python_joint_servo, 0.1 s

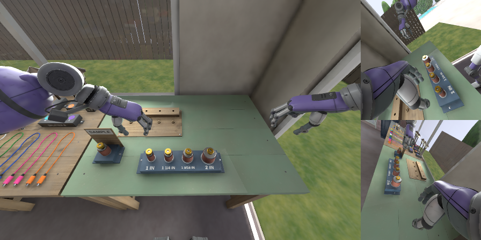R joints 85 93 -63 111 116 -60 -44, 399 -347 218, 0 1 -100, 57 82 1, 50, tips 14 15 124, 23 79 125, 7 79 125, -10 40 66. L joints 94 67 -72 120 104 -63 -35, 398 152 194, 1 0 -100, -12 99 0, 50, tips 15 -14 124, 23 -79 126, 6 -79 126, -10 -40 66. Torso joints 461. Base. Head 0 48. Camera 151 0 526, 67 0 -74, 0 -100 0
right.servo_j([1.476, 1.626, -1.091, 1.940, 2.026, -1.051, -0.762])
right.gripper.move(0.050)
right.move_thumb(0.014, 0.015, 0.124)
right.move_index(0.023, 0.079, 0.125)
right.move_middle(0.007, 0.079, 0.125)
right.move_ring(-0.010, 0.040, 0.066)
left.servo_j([1.641, 1.161, -1.257, 2.098, 1.817, -1.095, -0.609])
left.gripper.move(0.050)
left.move_thumb(0.015, -0.014, 0.124)
left.move_index(0.023, -0.079, 0.126)
left.move_middle(0.006, -0.079, 0.126)
left.move_ring(-0.010, -0.040, 0.066)
torso.move(0.461)
base.move(0.000, 0.000, 0.000)
head.move(-0.001, 0.837)

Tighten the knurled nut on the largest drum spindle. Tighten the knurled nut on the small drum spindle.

right.servo_j([1.476, 1.626, -1.091, 1.940, 2.024, -1.052, -0.760])
right.gripper.move(0.049)
right.move_thumb(0.015, 0.014, 0.124)
right.move_index(0.023, 0.080, 0.125)
left.servo_j([1.638, 1.266, -1.211, 2.062, 1.891, -1.130, -0.664])
left.move_middle(0.006, -0.079, 0.125)
